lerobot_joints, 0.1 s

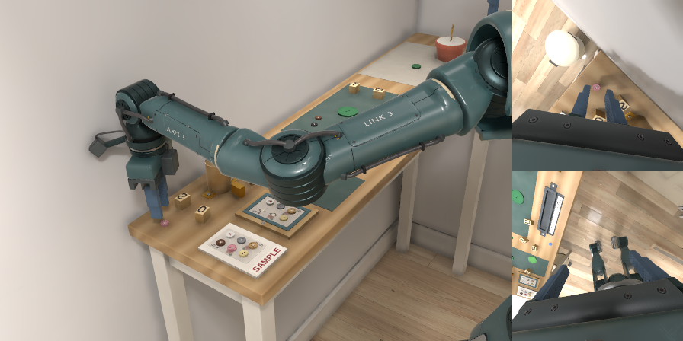R joints 119 4 -84 89 -61 98 -92, 346 63 1177, 0 0 -100, 0 -100 0, 110. L joints -48 66 67 64 69 -97 31, 159 755 922, 1 0 -100, 98 -18 1, 28. Torso joints 405. Base. Camera -677 561 1508, 85 1 -53, -2 -100 -6
{"right_j1.pos": 119.0, "right_j2.pos": 4.2, "right_j3.pos": -83.5, "right_j4.pos": 88.8, "right_j5.pos": -61.0, "right_j6.pos": 98.2, "right_j7.pos": -91.6, "right_grip.pos": 100, "left_j1.pos": -48.2, "left_j2.pos": 65.8, "left_j3.pos": 67.2, "left_j4.pos": 63.6, "left_j5.pos": 68.9, "left_j6.pos": -96.7, "left_j7.pos": 31.2, "left_grip.pos": 25, "t1.pos": 404.9, "forward.pos": 0.0, "left.pos": 0.0, "turn_left.pos": 0.0}

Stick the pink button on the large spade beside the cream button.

{"right_j1.pos": 119.0, "right_j2.pos": 4.3, "right_j3.pos": -83.5, "right_j4.pos": 88.8, "right_j5.pos": -61.0, "right_j6.pos": 98.2, "right_j7.pos": -91.6, "right_grip.pos": 100, "left_j1.pos": -47.0, "left_j2.pos": 65.0, "left_j3.pos": 63.5, "left_j4.pos": 62.9, "left_j5.pos": 69.4, "left_j6.pos": -93.7, "left_j7.pos": 28.4, "left_grip.pos": 25, "t1.pos": 404.9, "forward.pos": -0.1, "left.pos": 0.1, "turn_left.pos": 0.0}
